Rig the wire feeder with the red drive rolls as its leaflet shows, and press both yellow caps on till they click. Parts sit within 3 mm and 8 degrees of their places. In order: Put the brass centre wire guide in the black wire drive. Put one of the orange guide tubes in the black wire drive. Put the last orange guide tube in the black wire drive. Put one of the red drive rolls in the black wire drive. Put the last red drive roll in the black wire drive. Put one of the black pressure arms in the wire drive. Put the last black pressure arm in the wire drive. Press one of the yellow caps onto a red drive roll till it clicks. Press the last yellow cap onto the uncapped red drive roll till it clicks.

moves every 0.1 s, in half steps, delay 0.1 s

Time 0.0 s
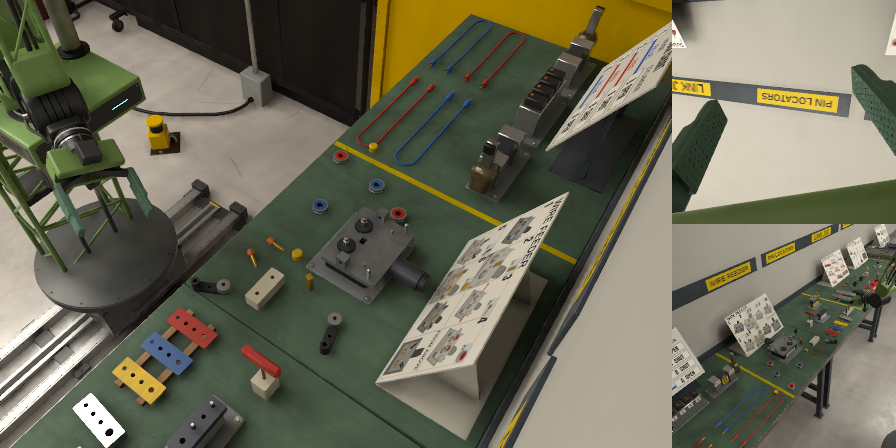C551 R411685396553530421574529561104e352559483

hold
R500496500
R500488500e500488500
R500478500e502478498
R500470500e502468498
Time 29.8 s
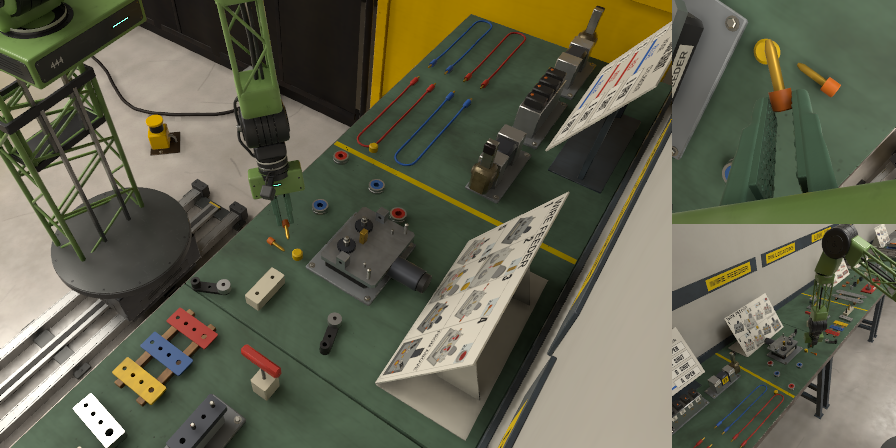C551 R480749449515594469401511487014e448577482

R590464530498534486500
R590470528496534487500
R590472528493532485500
R590474528492532487500
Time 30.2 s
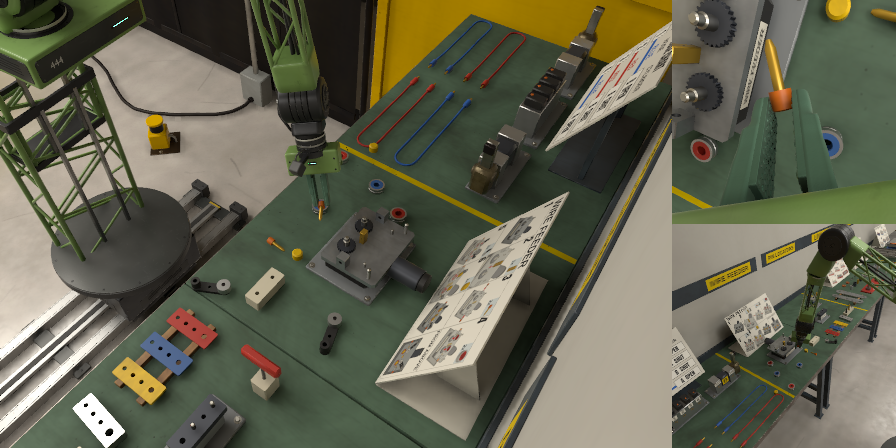C551 R500742455516591462403522512014e454575496

R588476528492534487500
R592482528492534487500
R594486527492534487500
R596496527492532489500
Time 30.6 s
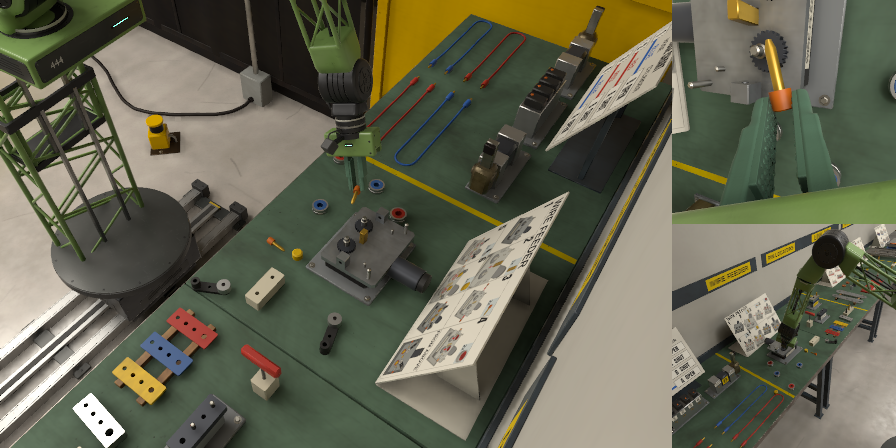C551 R520737461513587453412532536014e462579509

R593512523490530491500
R575538512490528491500
R553556503492522491500
R528554495495516495500
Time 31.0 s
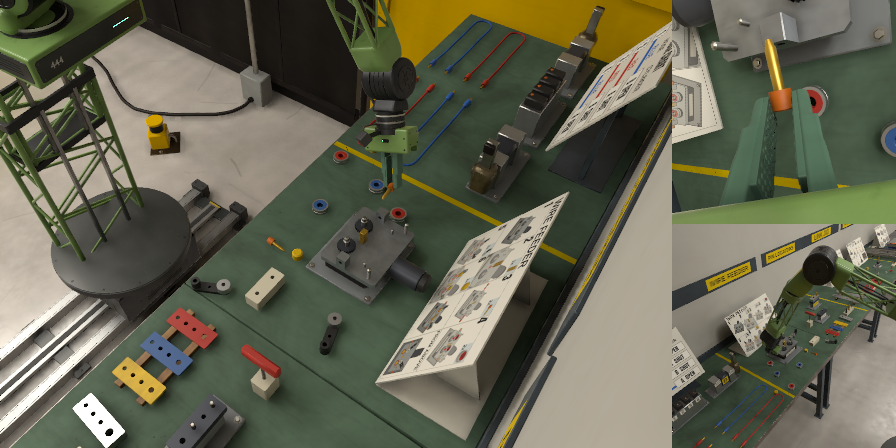C551 R537745465507584446424540551014e472594516

R509540492495510497500
R501520496
hold
hold
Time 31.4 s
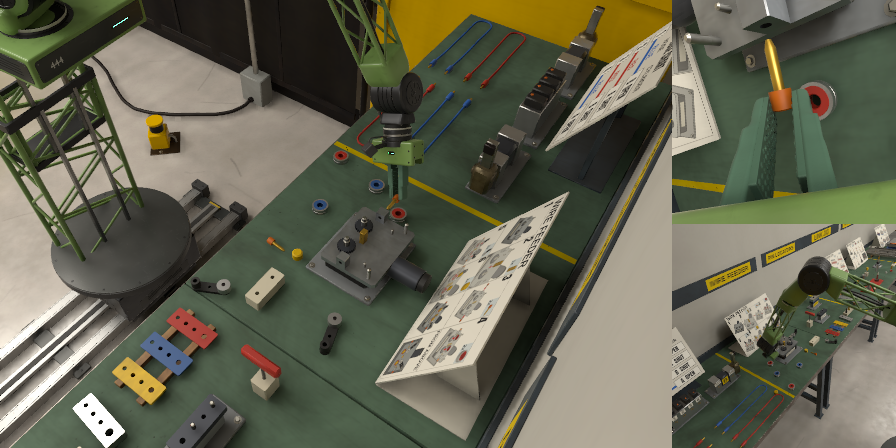C551 R538750464506583444427542554014e475600516

hold
R495502493
R490502486500498502500
R487502484
R487500484
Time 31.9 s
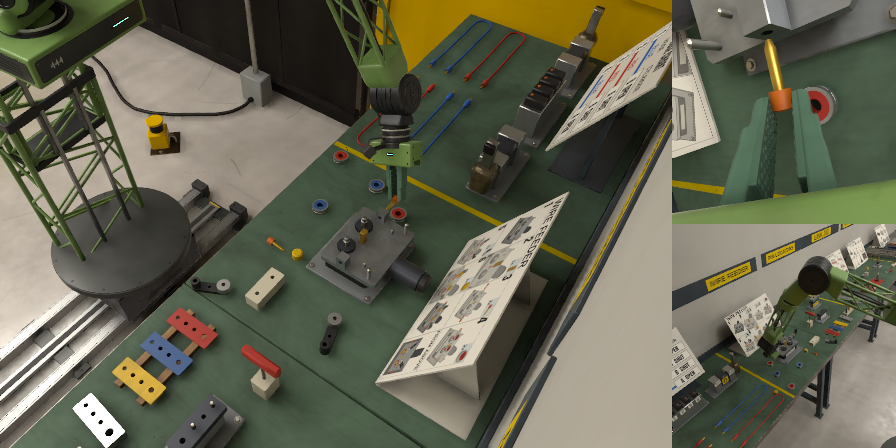C551 R537750462506583444426541553014e474600514

R485500480
R482500477
R482500477
R484500478
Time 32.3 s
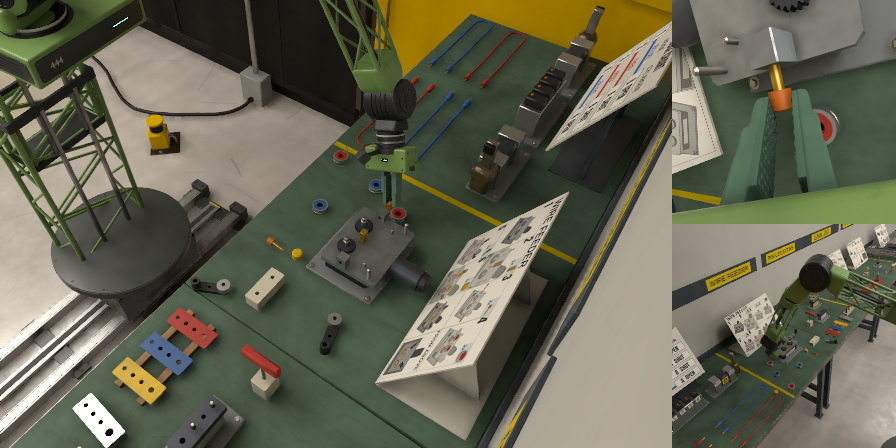C551 R533750457506583444426541553014e473599510

R491500485
R497500496498500500500
R500500498498500500500
R500500500
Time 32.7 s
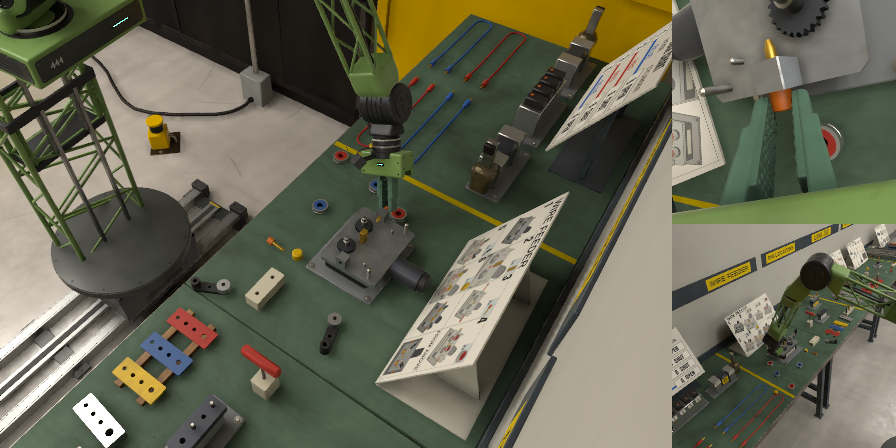C551 R531750455506582444426541553014e472598509

R500500500500500500514
R500500498500500500512
hold
hold
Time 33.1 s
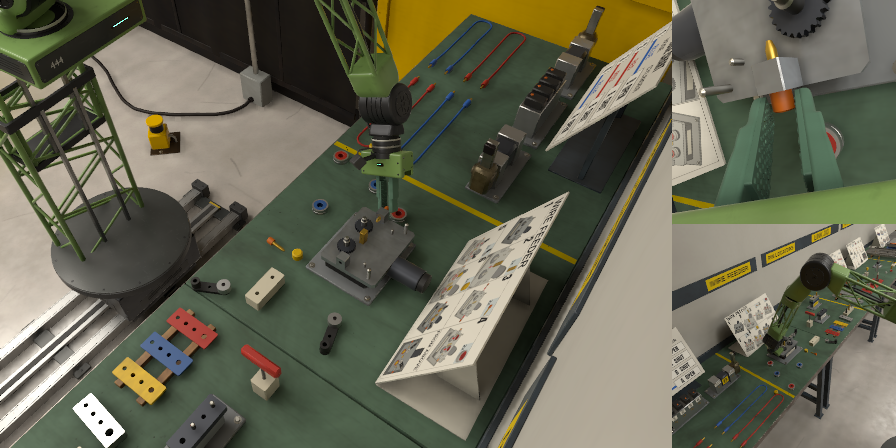C551 R532750455506583444426541553026e472598509

hold
R498500500
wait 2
R489474508
R478452514500498500500
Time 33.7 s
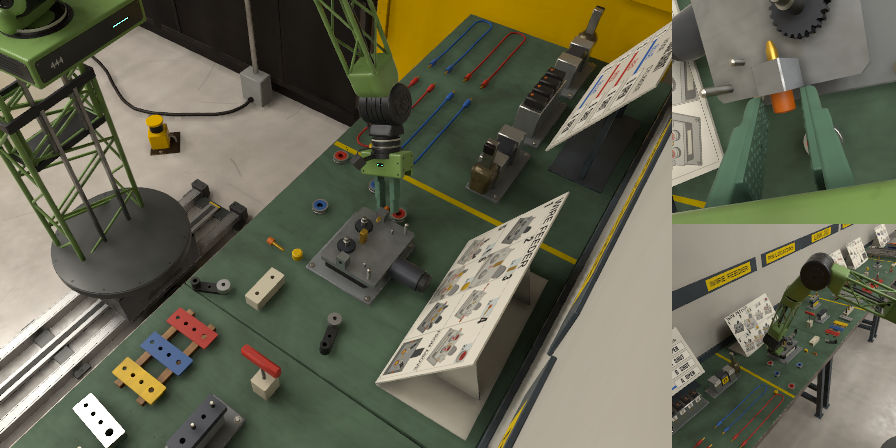C551 R531750455506583444426541553026e471596510

R459450511502486502500
R446472505505474507500
R441488499506468509500
R439494500506464509500
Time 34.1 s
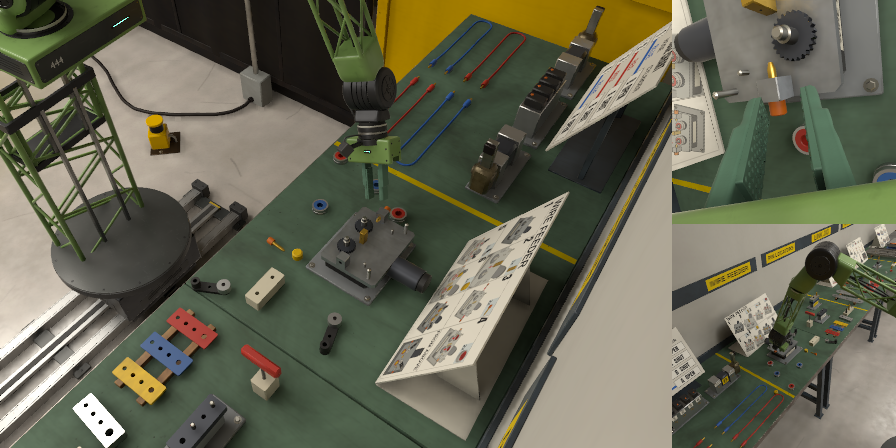C551 R520741457512584447416537540026e464584508

R439500498506464509500
R445504497504464510500
R447506497504464510500
R449508496504466510500
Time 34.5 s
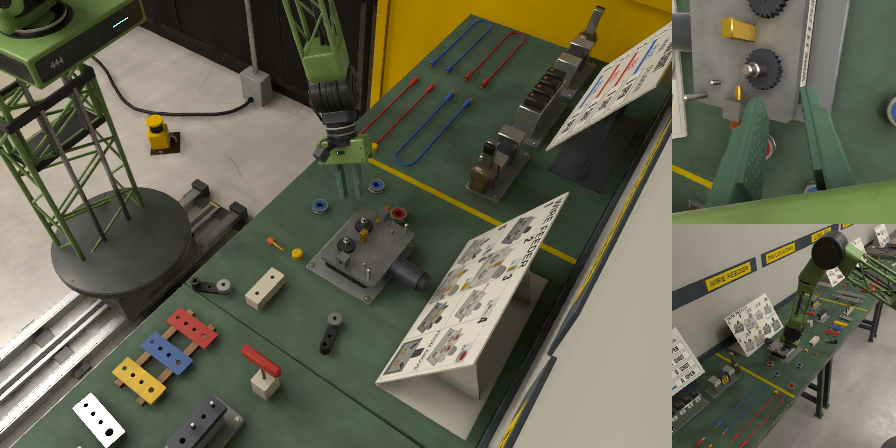C551 R507742457520587454406530515026e458578501

R449506496502466510500
R451506496502464510500
R453508496502464510500
R453510496502464510500
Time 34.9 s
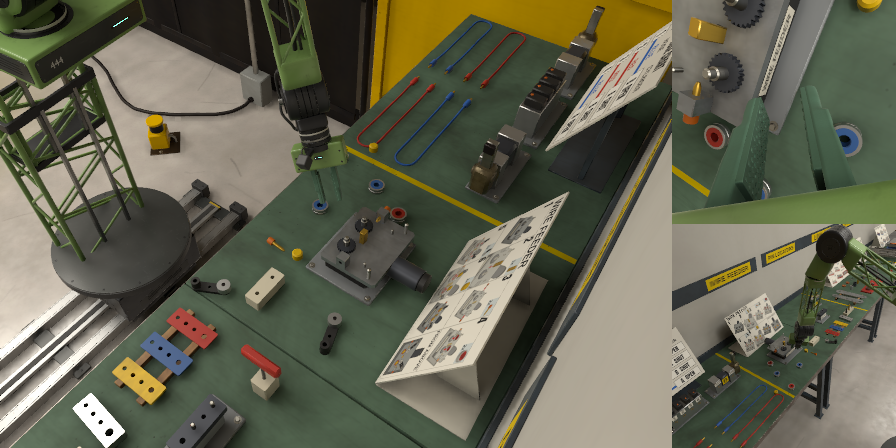C551 R497743456524589461403523492026e453575494

R451512496500464510500
R450512494498464511500
R450512494498464511500
R451512496498466511500
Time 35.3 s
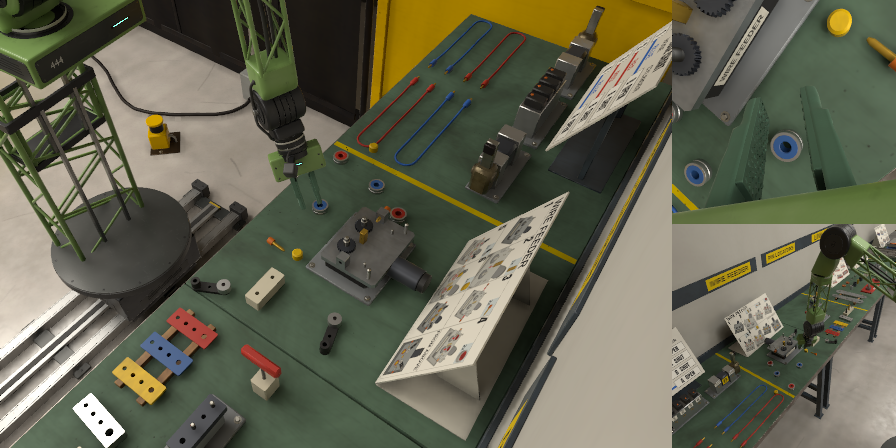C551 R486745455528590467408516465026e448575486

R448512494497466509500
R446516493497464509500
R446518491495464509500
R444520491495464509500
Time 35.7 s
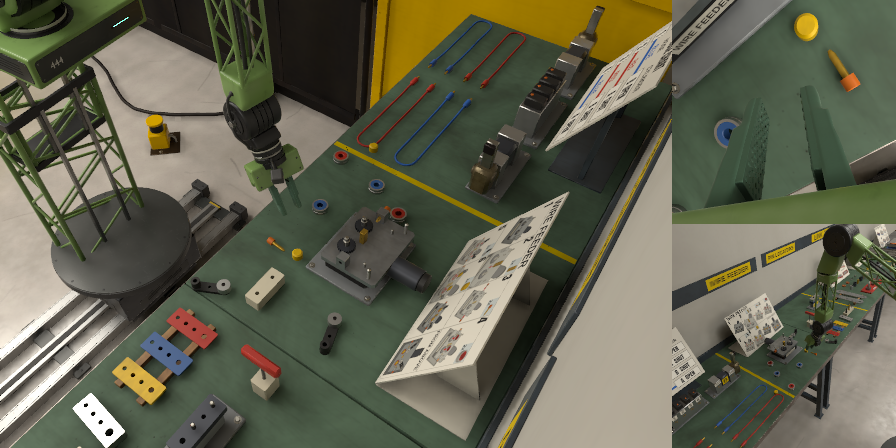C551 R474748453530592473420508441026e444576477

R443526489495468509500
R449528488495472507500
R466528489497478505500
R480526491496484503500
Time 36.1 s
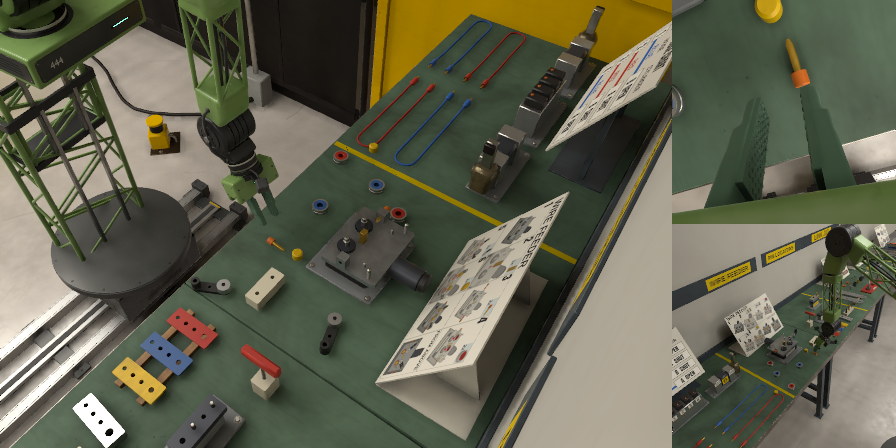C551 R463754451530592476436501423026e440581468

R491516493498492502500
hold
hold
hold
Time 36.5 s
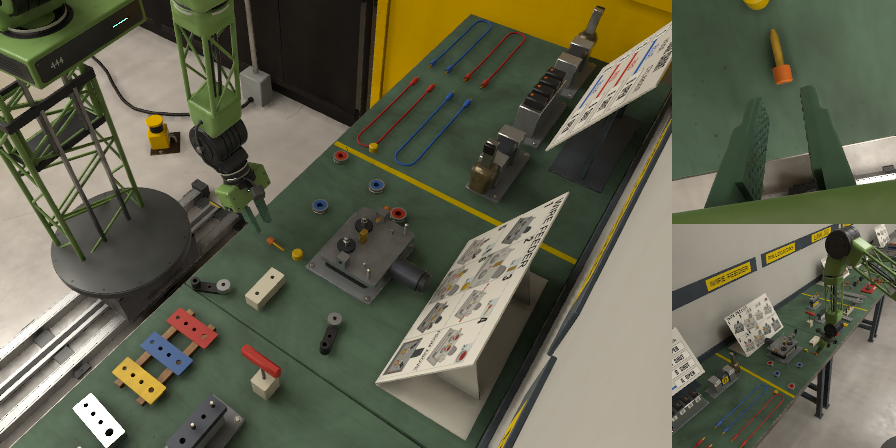C551 R461757450531592477440500420026e440583466

R509518494
R516532489
R514536488
R509532490
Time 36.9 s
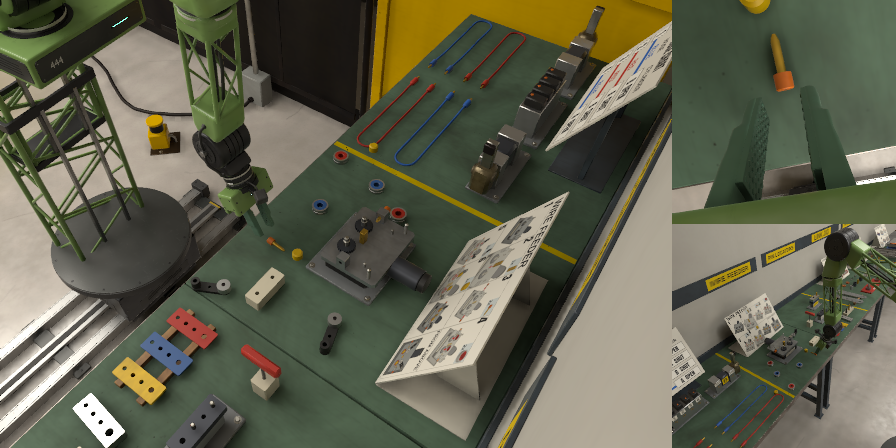C551 R464762448530593477440500420026e443588464

R507526495
R506524497
R502514498
hold
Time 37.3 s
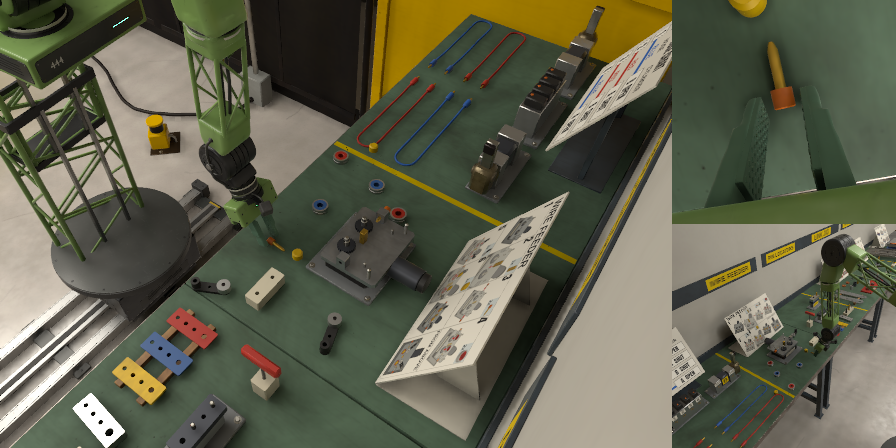C551 R465767447530593477440500420026e444593463

hold
R500500502500500500474
hold
hold
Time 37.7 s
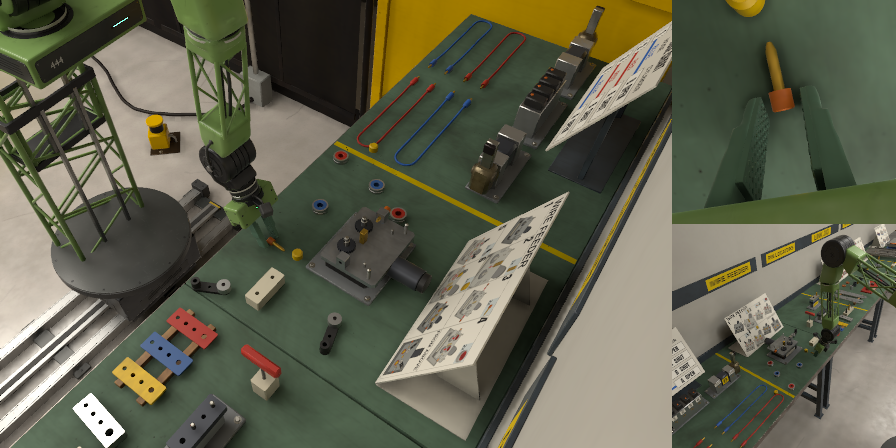C551 R465767447530592477440500420022e444593463

hold
hold
hold
hold
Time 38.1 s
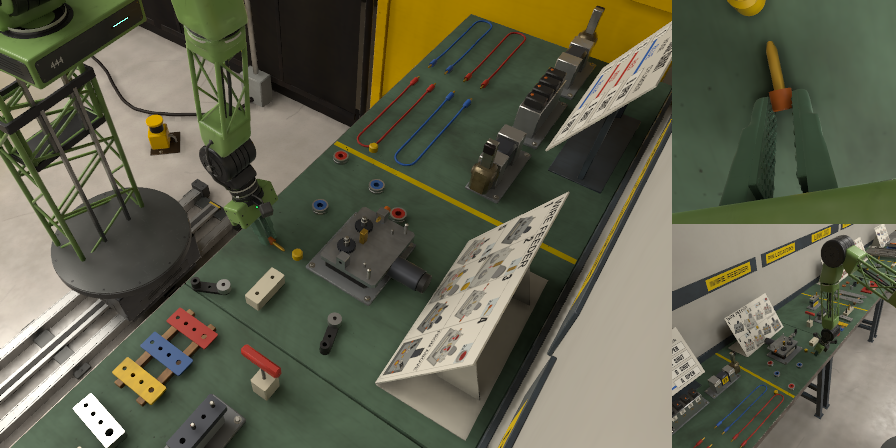C551 R465767447530592477440500420014e444593463

hold
R500480500
R502462498498498500500
R505454493496490501500
R510460484494478501500
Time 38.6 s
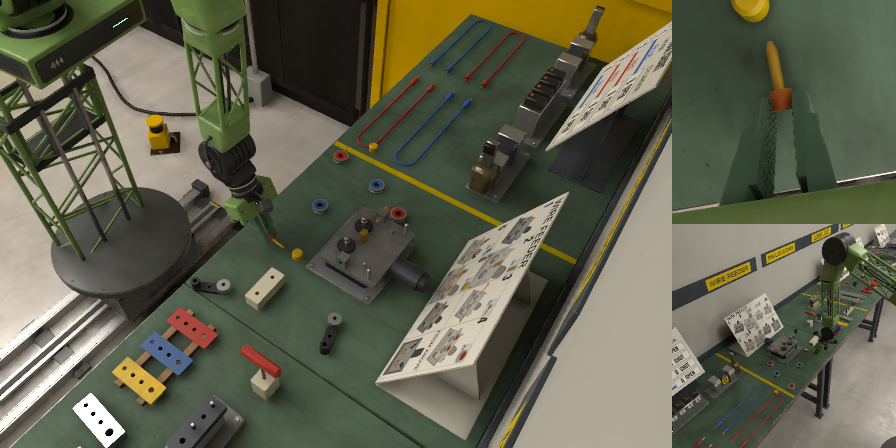C551 R465762447531592477441499419014e442587464

R516464475492470501500
R519468468492468501500
R523476466492466501500
R521480466490466500500
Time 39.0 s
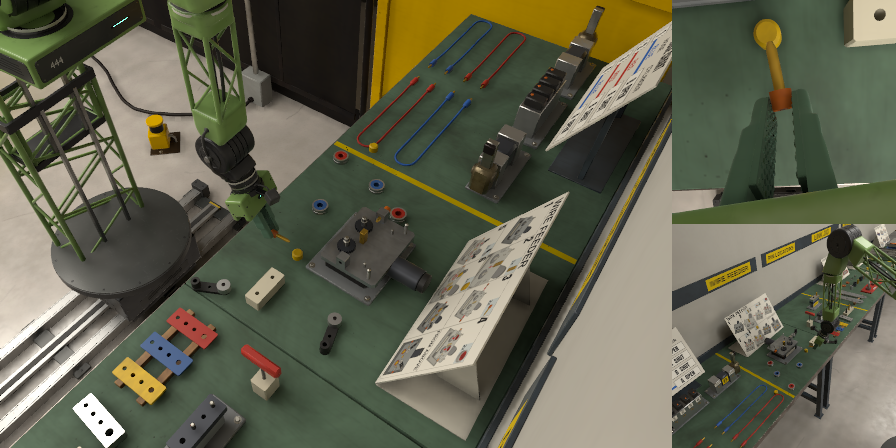C551 R469754441535591479461493408014e436581462

R523484468489466498500
R523488468492466499500
R521490468492466499500
R519490470489466498500
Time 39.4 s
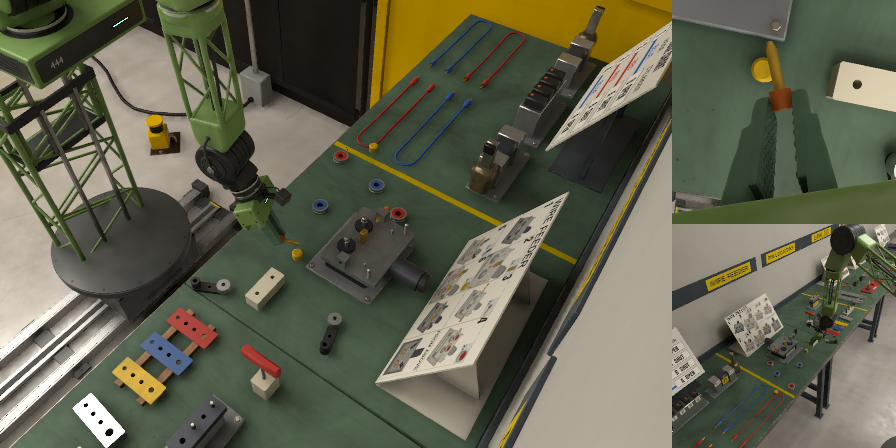C551 R474751434540590482487487402014e432580459

R521492470489464496500
R521494470491464495500
R521494470493466495500
R522492474493466495500
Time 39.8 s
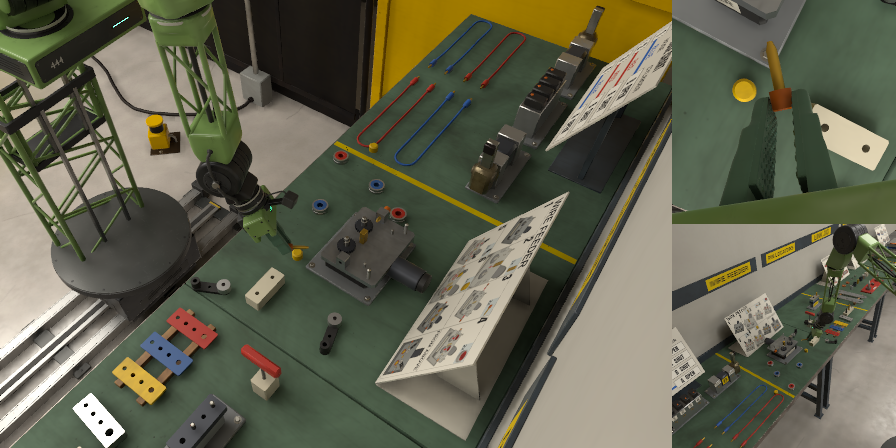C551 R479749427547588488514479403014e429582454

R524494472491466495500
R524494472493466493500
R524496474493466493500
R524496472493466493500
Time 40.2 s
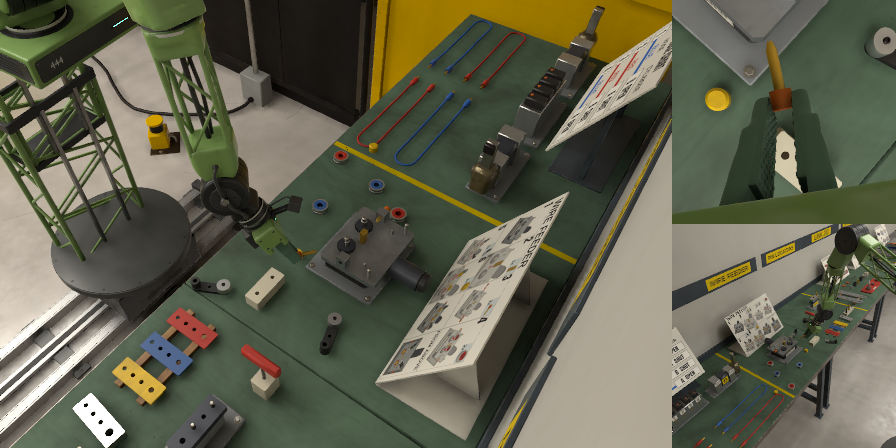C551 R484748421552585496538473412014e426584449

R526498471495466493500
R526500471495466493500
R528500471494466491500
R530500471494466491500
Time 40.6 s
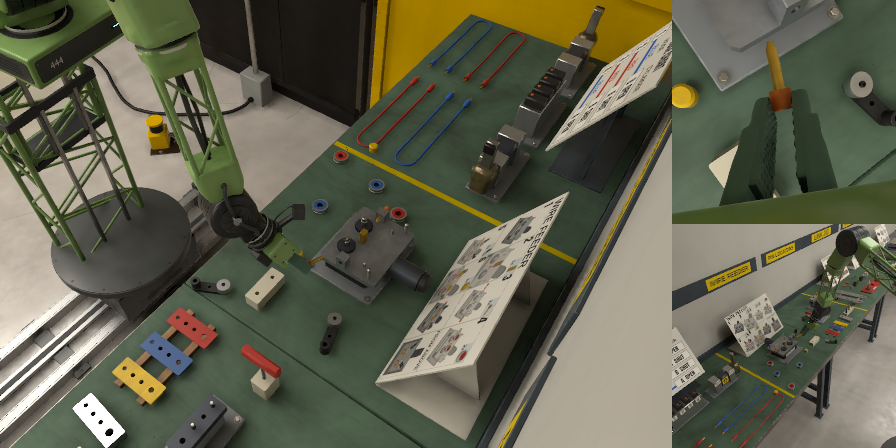C551 R490748415556582507558466426014e424590443

R532506474497468492500
R533510480497472492500
R527510490497478494500
R518510499499486496500
